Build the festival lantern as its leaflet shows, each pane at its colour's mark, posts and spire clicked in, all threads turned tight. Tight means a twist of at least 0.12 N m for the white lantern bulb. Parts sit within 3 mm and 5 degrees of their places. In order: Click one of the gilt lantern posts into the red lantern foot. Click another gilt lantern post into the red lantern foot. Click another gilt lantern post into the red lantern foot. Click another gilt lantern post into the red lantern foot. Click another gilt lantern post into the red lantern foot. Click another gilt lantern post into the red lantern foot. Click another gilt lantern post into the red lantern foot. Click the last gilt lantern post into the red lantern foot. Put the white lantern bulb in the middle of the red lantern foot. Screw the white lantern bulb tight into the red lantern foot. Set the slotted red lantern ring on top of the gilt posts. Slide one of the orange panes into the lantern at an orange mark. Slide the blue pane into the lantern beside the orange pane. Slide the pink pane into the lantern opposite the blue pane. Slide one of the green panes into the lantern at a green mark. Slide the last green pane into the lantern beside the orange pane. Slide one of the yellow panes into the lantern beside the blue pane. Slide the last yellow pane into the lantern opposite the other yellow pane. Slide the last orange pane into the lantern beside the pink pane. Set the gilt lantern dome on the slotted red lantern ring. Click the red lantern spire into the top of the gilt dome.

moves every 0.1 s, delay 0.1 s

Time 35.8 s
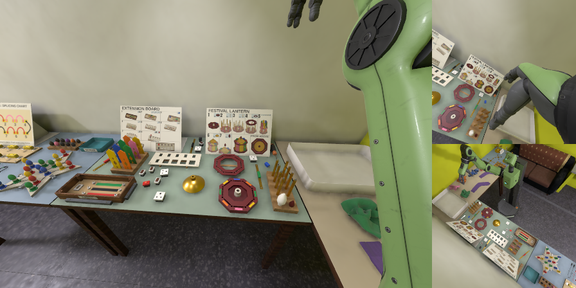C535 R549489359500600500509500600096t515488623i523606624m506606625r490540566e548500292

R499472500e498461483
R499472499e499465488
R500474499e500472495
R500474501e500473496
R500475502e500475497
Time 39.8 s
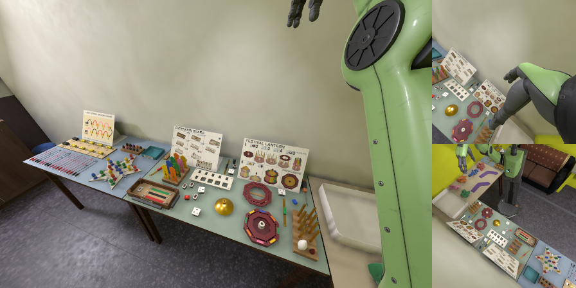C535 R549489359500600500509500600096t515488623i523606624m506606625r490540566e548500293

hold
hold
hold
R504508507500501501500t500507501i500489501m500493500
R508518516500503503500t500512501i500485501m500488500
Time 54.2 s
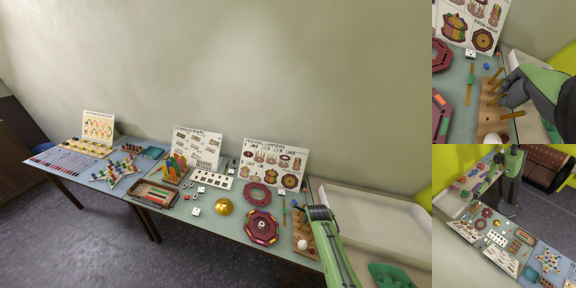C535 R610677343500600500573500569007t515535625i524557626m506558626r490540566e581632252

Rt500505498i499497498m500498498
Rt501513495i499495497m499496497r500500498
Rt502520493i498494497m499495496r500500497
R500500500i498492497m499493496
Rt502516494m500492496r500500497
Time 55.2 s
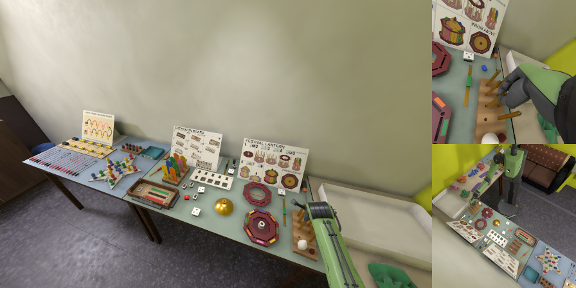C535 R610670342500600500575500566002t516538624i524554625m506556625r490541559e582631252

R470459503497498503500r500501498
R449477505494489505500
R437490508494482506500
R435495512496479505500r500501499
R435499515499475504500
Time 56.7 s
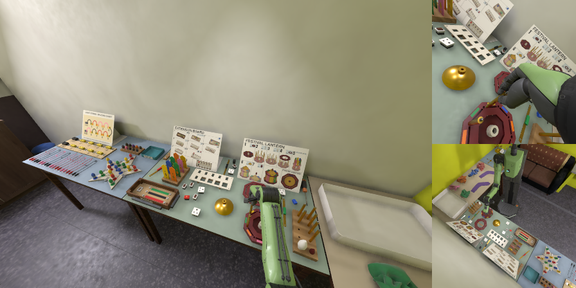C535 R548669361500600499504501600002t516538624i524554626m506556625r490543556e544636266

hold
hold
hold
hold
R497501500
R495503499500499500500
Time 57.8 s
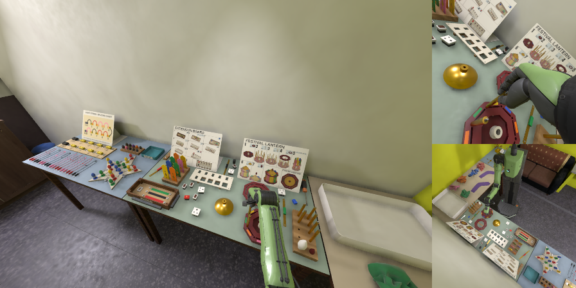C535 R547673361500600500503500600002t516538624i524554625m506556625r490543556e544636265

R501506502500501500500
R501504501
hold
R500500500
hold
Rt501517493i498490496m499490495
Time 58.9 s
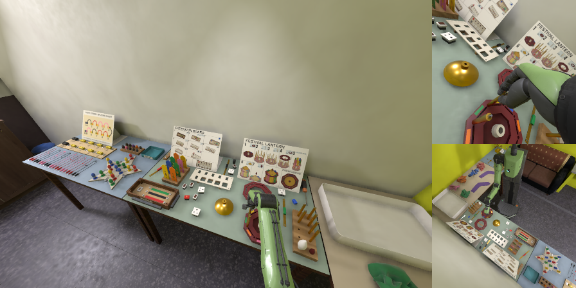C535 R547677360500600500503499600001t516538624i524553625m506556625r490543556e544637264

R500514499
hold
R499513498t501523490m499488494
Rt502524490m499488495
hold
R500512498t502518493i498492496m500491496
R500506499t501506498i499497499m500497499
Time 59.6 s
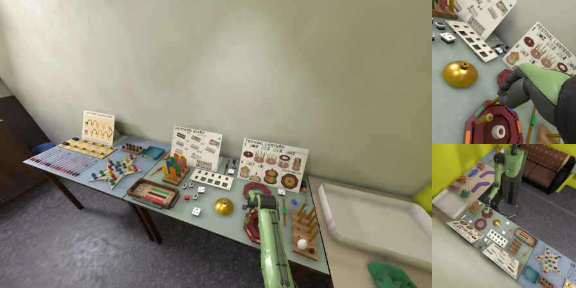C535 R547677361500600502503498600001t515538624i524552625m506556625r490543556e544637264

R501501500t500499500i500501500m500501500
R501500501t500498500i500502500m500502500
Rt500497500i500503500m500503500
Rt500497500i500504500m500504500
R500498500t500495500i500509500m500505500r500498504
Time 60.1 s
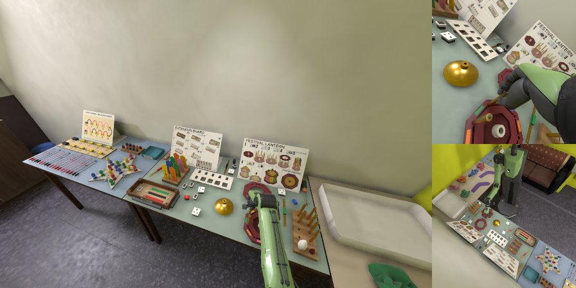C535 R547677360500600500503500600007t515535624i524555625m506558625r490543556e544637264

R500489501i499509500r500497506
R501478501t500498500i499506500r500498507
R509469499499503500500i500501500r500499506
R520465497499507500500r500500504
R538469496499513500500
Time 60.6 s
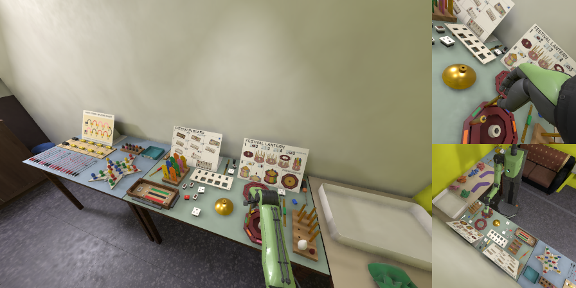C535 R549669360500600500504500600018t515531624i524564625m506563625r490540564e545636265

R554476496499519500500
R562482497499523500500
R563484498501524500500
R564488498503524500500
R564494496503523500500
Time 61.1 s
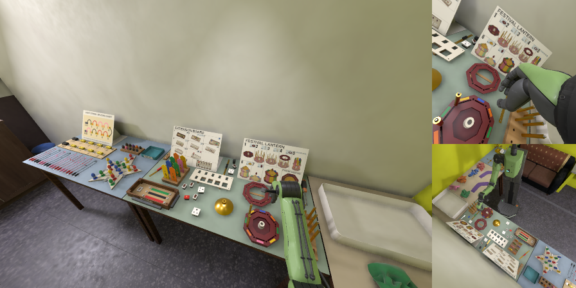C535 R574657359499600499536501593017t515531624i524563625m506563625r490540566e562633267

R564504493502522500500
R561513490501521500500
R553519487499517500500
R543520485498513499500
R530517487498509499500
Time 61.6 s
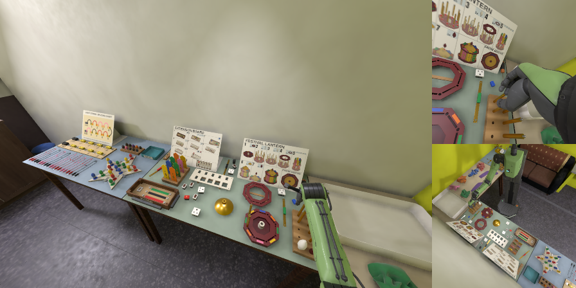C535 R604660356499600502568499573017t515531624i524563625m506563625r490540566e578628265

R519511490499506499500
R509505495
R504502497
hold
hold
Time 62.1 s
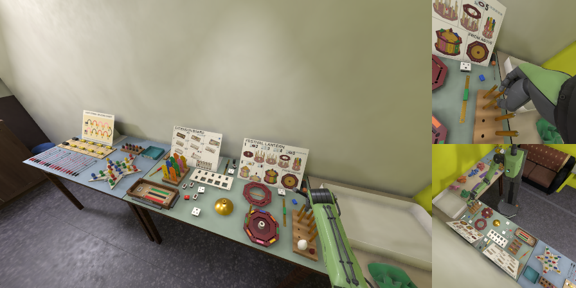C535 R613666352500600500575500566017t515531624i524563625m506563625r490540566e582627263

R500507500500499500500
R500515500500498500500
R499520500500497500500
R500520500
R500517500500498500500
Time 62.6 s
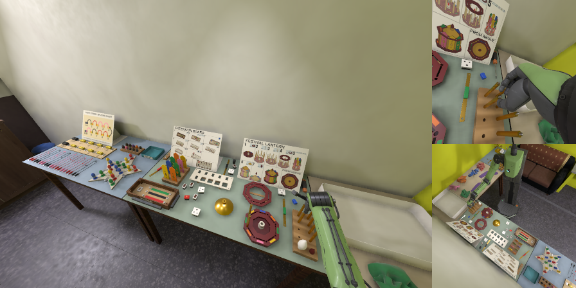C535 R614671352500600500573500568017t515531624i524563625m506563625r490540566e582628262

R500513500500498500500t500503500i500497500m500497500
R499508500t500504500i500496500m500496500
R499504500
Rt500504500i499496500m500496500
Ri500496500m500496500
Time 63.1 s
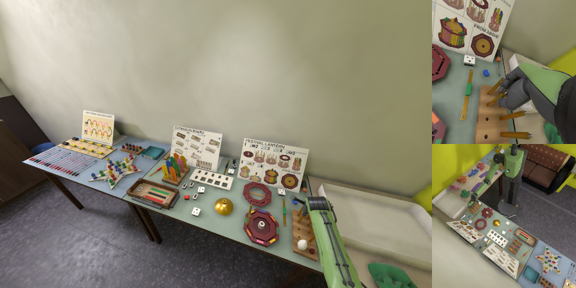C535 R614677352500600500571500570011t515534624i524559625m506560625r490540566e581629262

Rt500503500i500496500m500496500
Rt500499500i500501500m500496500
Rt500501500i499500500m500501500
Rt500508498i499497499m500498499r500500499
Rt501514496i499493498m500496498r500500497
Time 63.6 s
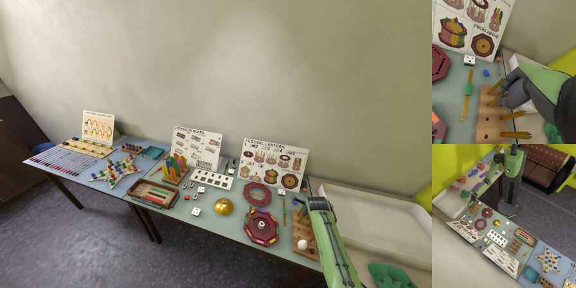C535 R614677352500600500571500570007t515535625i524558625m506556625r490540566e581629262

Rt501510497i499495498
R500498500t501510496i499494498m499495497r500500497
R500489500500501500500t501510496r500500497
R500476500500503500500t501512496i499493498m499494497
R497460499499504500500m500495498r500500497
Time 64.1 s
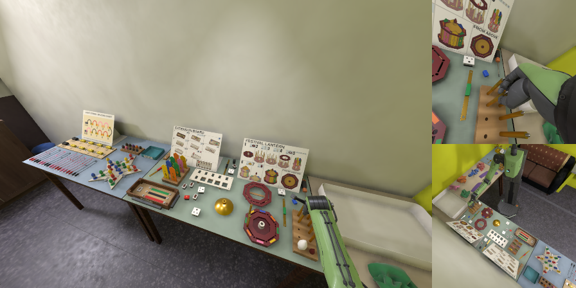C535 R614674352500600500572500569003t515538624i524557625m506555624r490540561e581628261

R491450497497502499500i498492497r500501497
R471459492494492498500t501512496i497491497
R450476486491482498500t502514495i497490496m500495498r500501498
R437491484491477500500m500494498r500501498
R433494487494476501500
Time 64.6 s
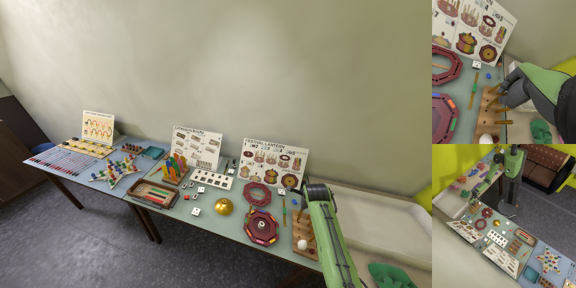C535 R600656347503600492563504578002t515539624i524557625m506554624r490541557e580629262

R433498488497476502500r500501499
R433501487500477503500
R432504485503478504500
R434506483505479504500
R440512481506481504500
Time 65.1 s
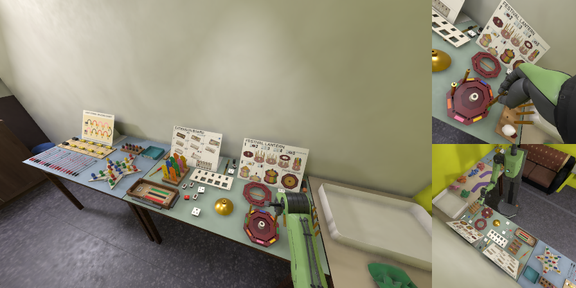C535 R567656340503600493527506596002t515539624i524556625m506553624r490542556e561638255

R449519481506485503500
R468526487504491502500
R486530494
R496526499500499501500
R498518500
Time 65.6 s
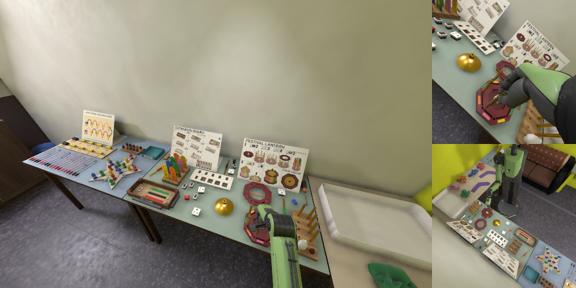C535 R551666334501600500509500600001t516539624i524556625m506553624r490542556e546643241

R499508500
hold
hold
hold
hold
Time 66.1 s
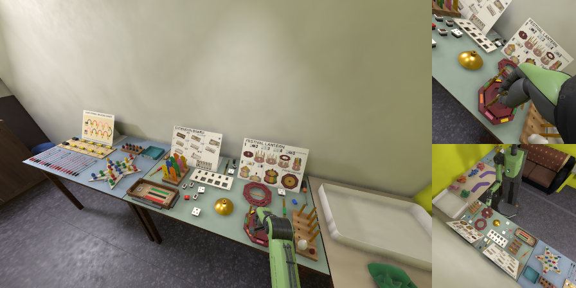C535 R550671333500600500509500600001t516539624i524556625m506553624r490542556e545643239

hold
R499502501
R498504503500499500500
R498505503
R500505503
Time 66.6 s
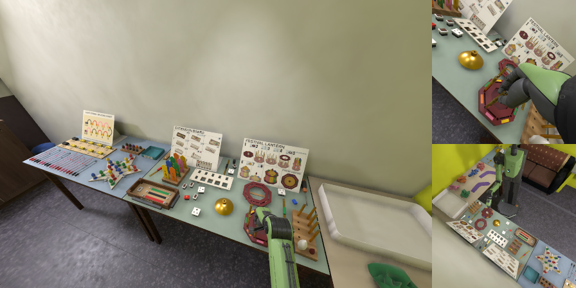C535 R549672334500600500508500600001t516539624i524556625m506553624r490542556e545643240

R501506502
R502506502500501500500
R502506501i498489496m500496498r500501500
R501506501
R501504501
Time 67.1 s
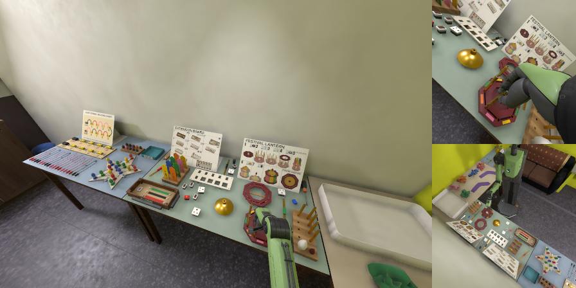C535 R550675335500600500509500600001t515539624i524556625m506554625r490543556e545643240

hold
hold
R500500500
Rt502517493i496488495m500494497
R498500496t502521491i496486494m499492496
R497500493t502522491i496485494
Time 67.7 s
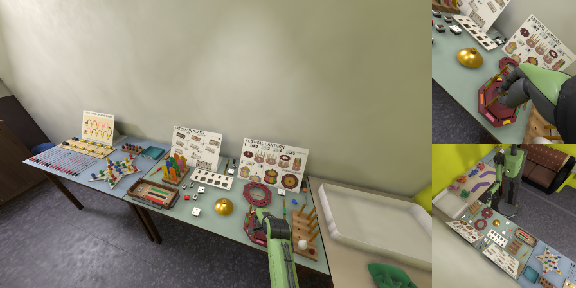C535 R550676335500600500509500600001t515539624i524556625m506554625r490543556e545643240

R497502493i497484493m499491495
R498505495500499500500t503522491
R499508497
R500509498t504522490i495488495m500494497
R501511499
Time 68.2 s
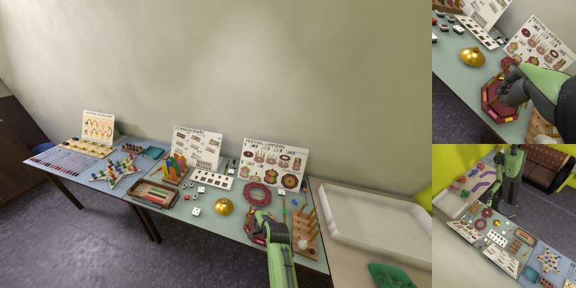C535 R549677333500600500508500600000t514543622i526553625m505550622r490543556e544643237

R501513499
R501512499499500500500
hold
hold
hold
R501506500t505516493i498490496m501495498
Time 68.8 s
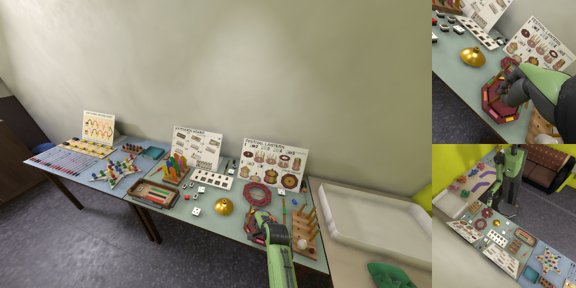C535 R549678333500600502508498600000t512544622i524554625m504550622r490543556e544643237

R501501500t504505498i499498499m501502501r500498504
R501501500t503491501i500506500m501510502r500499506
R500501500t502487503i499509501m501513503r500498508
Rt501486502i499509500m501514503r500498507
R500499502t500492501i499508501m501514504
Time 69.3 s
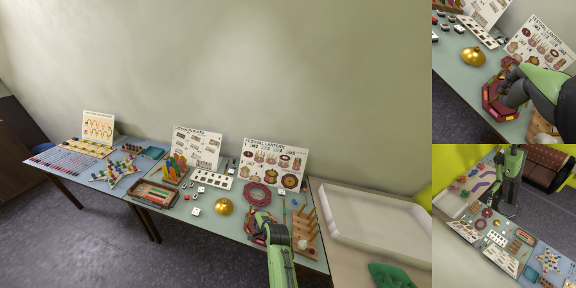C535 R549677332500600500508500600003t515538623i525558625m505553622r490542562e544643236

R500492505t500498500m502514504
R501481507i498504501m502514504
R503468509499503501500i498501500m502512503
R509462510497507502500i499498500m500499500
R526467516495514503500i500497500m500494499
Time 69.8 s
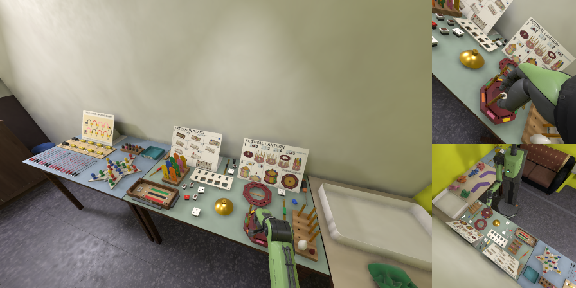C535 R549670333499600499509501600023t515530624i523567626m507570627r490540566e545643239

R543477523493520502500m499493499
R554485524493522500500
R558489521494521498500
R559492517496519497500
R559493517499518496500
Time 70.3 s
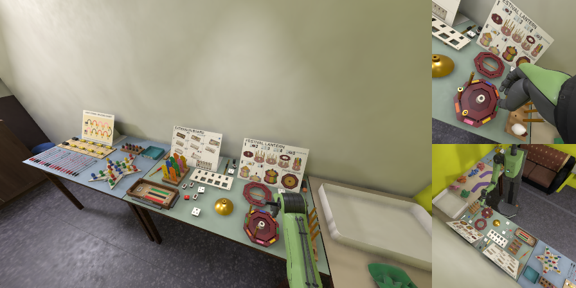C535 R569659343496599490540511591018t515531624i523564626m506564626r490540566e561637257

R558497518501516496500
R559502519502515496500
R558507520503513497500
R555511520505511497500
R547514518506509498500
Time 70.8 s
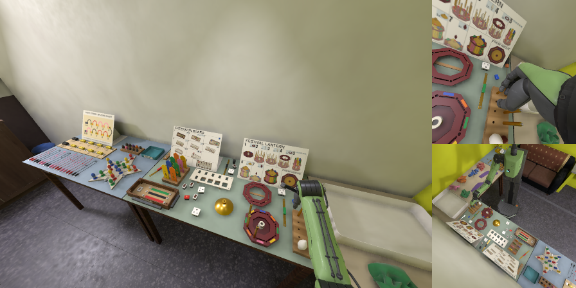C535 R599659353498600491564508576018t515531624i523564626m506564626r490540566e576628267

R538515515505506498500
R527513511504504499500
R517509507504502499500
R508505503
R503502500
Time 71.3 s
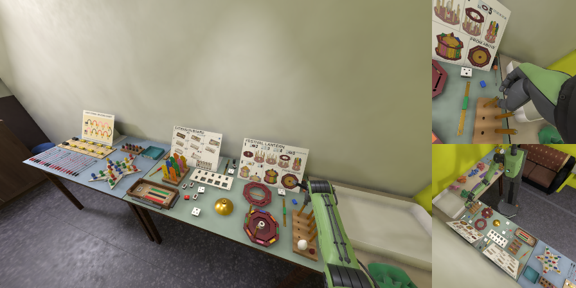C535 R616665361499600499573501569018t515531624i523564626m506564626r490540566e582622272

hold
hold
R500508500500499500500
R500515500500498500500
R499520500500498500500
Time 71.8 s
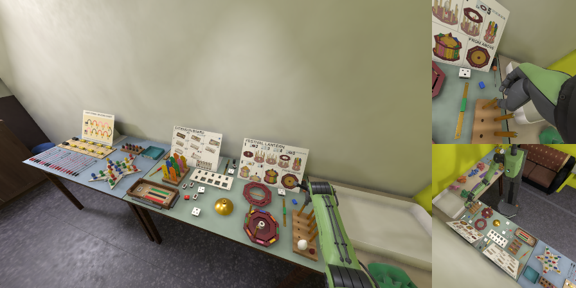C535 R618667361500600500572500569018t515531624i523564626m506564626r490540566e582622272

R499520500500498500500
R499518499500498500500
R500513499t500503500i500495500m500495500
R500508500500499500500t500504500i500494500m500494500
Rt500504500i500494499m500494499
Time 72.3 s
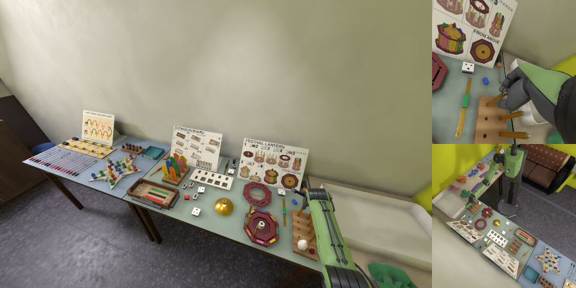C535 R617676361500600500570500572017t515531624i523563626m506563626r490540566e580623272

Rt500504500i500493499m500494499
Rt500504500m500495500
Rt500499500i500501500m500496500
Rt500501500i500499500
Rt501508498i499496499m500498499r500500499
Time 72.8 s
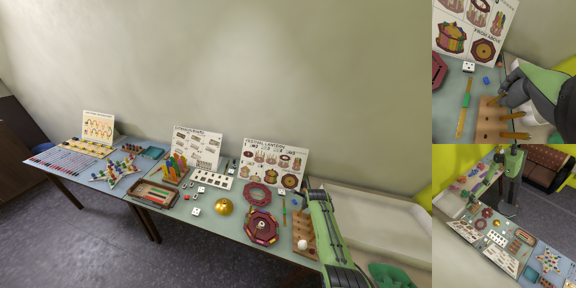C535 R617677361500600500569500572006t515534625i524556626m506554626r490540566e580623272

Rt501514496i499493498m500496498r500500497
Rt501512496m500497498
Rt501512496i499493497m500496497r500500497
R500498500r500500497
R500488500500501500500
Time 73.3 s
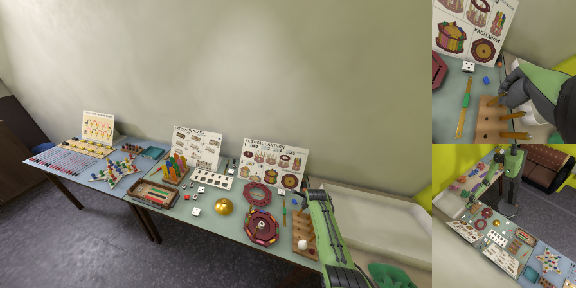C535 R617677361500600500570500572003t515537624i524556626m506553625r490540563e580623272

R499475500500503500500r500500497
R495458500500504500500
R486449501499502501500r500501497
R465458502498496502500t502512496r500501497
R444475503498489503500t503513495i497492497m500495498
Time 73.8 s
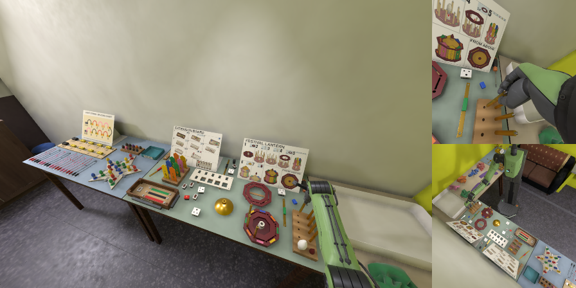C535 R615662361500600500572500569002t515537624i525555625m506553624r490540559e581623272

R433489503498483503500t503515495i497491497r500501498
R430495505499479502500t503515494m499494497
R430502509500476501500i498489496r500502499
R431508511501475500500t502512496i498490497m499495498
R435514513502474499500t502510497i498491497m500497499
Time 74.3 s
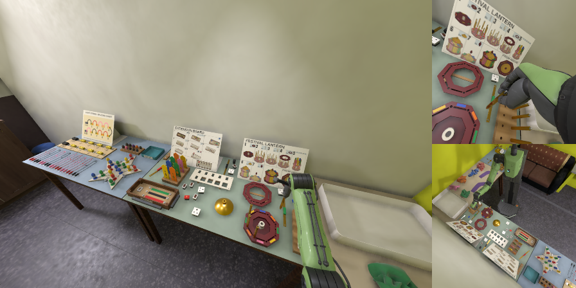C535 R584655363497600497549504587001t515538624i524556626m506553624r490542556e567628273

R442518514503476498500t502511496i497489496
R463525510502484499500t502513496
R483531504t502514495i497488495m500497498
R496528500
R499519499501500500500t502509497i498491496m500499500
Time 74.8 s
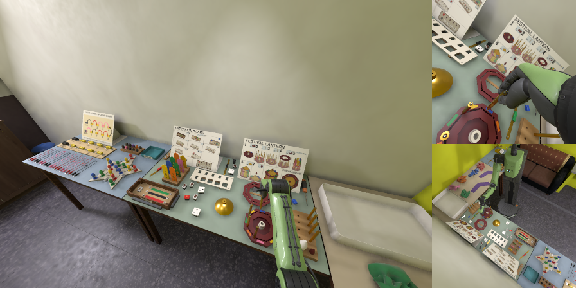C535 R562666368500600499518501598000t515538624i524556626m506551624r490543556e554632272

R500508500
Ri498490496
R499500500500500500500
hold
hold
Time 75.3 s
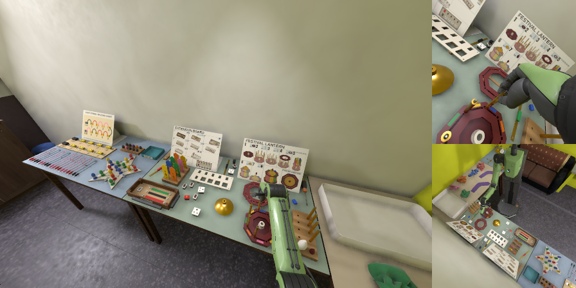C535 R561671368500600500518500598001t515538624i525556626m506552624r490543556e553633271

hold
R499502501
R497504502500499500500
R498505503
R500505503
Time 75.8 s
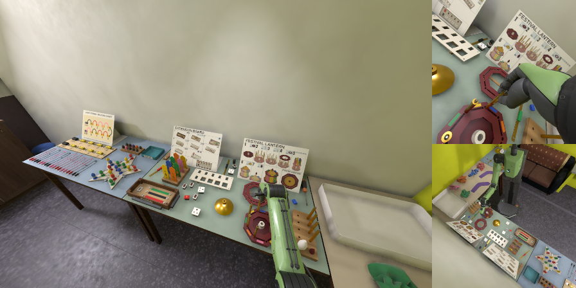C535 R561672368500600500517500598001t515538624i525556626m506552624r490543556e552632271

R502505502
R502505501
R502505501500501500500
R502506502
R501504501
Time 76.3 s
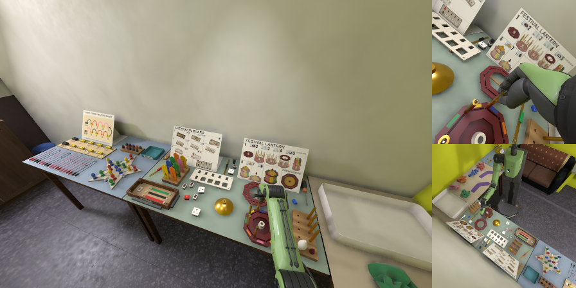C535 R561674369500600500517500598001t515538624i525556626m506552624r490543556e552632272

hold
hold
R499500496t503511496i497488495
R499500493t504514495i496487495m500497498
R499503493
